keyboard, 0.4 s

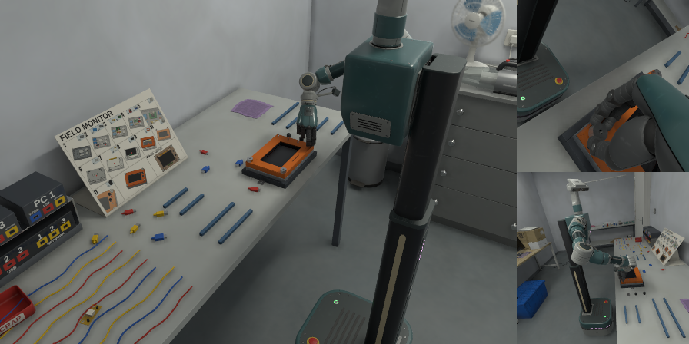R 187 845 1437, 0 100 0, -11 0 -99, 12, tips 16 34 124, 24 59 125, 6 63 125, -10 40 63, -21 39 57. Base. Camera 1715, -1 57 82, 100 2 0

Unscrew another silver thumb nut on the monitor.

> a1 q47 x12 thumb -1 -1 1 middle 0 -1 0 ring 0 0 -3 little 0 0 -3
